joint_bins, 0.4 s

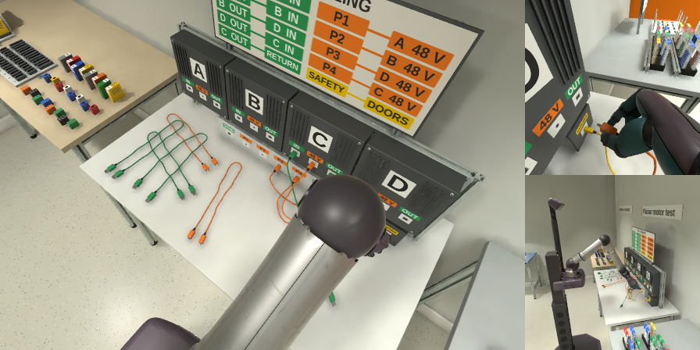R joints 5 56 9 96 79 -45 11, 646 -100 969, 59 -1 -81, -2 -100 0, 3, tips 17 34 124, 16 59 126, 7 46 62, -10 43 56, -22 42 51. Torso joints 825. Base. Camera 160 -43 1760, 46 32 -83, 60 -80 3

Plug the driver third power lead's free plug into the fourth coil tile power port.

127 140 130 101 139 131 103 0 128 128 128 128 128 128 128 128 128 128 128 128 128 128 128 128 128 128 128
